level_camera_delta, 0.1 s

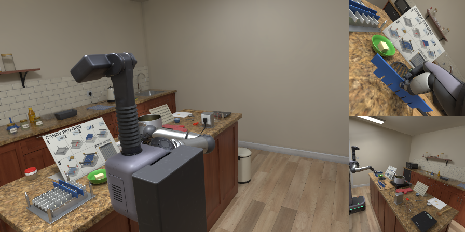R -261 539 1215, -12 99 8, -82 -15 55, 0, tips 12 34 103, 18 44 105, 6 44 104, -8 34 49. Base. Camera 657, -2 26 97, 100 8 0

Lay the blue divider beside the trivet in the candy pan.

R458480473500478499501t506528484i498486492m497486491r500500500 B500500500
